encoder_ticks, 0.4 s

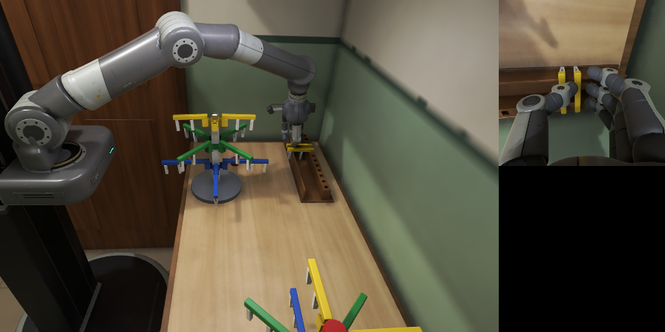R joints -11 57 17 58 -28 69 -83, 759 288 96, 8 16 -98, 2 99 16, 13, tips 0 -19 176, 30 17 178, 0 17 178, -30 17 178. Torso joints 724. Base. Camera 512 -699 675, 7 81 -58, 100 -6 4
1918,2700,2244,2704,1734,2835,1099,13,0,-19,176,30,17,178,0,17,178,-30,17,178,724,0,0,2048

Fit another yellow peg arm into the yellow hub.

1929,2692,2246,2721,1738,2827,1096,13,0,-20,176,30,17,178,0,17,179,-30,17,178,724,0,0,2048
